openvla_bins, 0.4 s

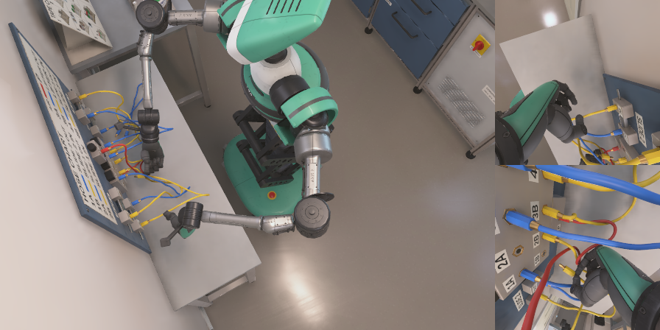R -356 46 1368, 5 98 -18, -13 18 97, 0, tips 18 37 107, 19 52 109, 6 45 62, -10 43 55, -22 42 51. L -256 183 1266, -68 -23 70, -37 -72 -59, 12, tips 18 -28 107, 18 -67 108, 6 -43 74, -10 -40 66, -21 -39 60. Base. Camera 2209, -2 -36 -93

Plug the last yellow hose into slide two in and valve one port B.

115 143 131 128 128 128 0 129 131 126 129 126 125 128 128 128 128 128 128 128 128 128 183 166 114 118 110 132 36 128 128 128 128 128 128 128 128 128 128 128 128 128 128 128 128 128 128
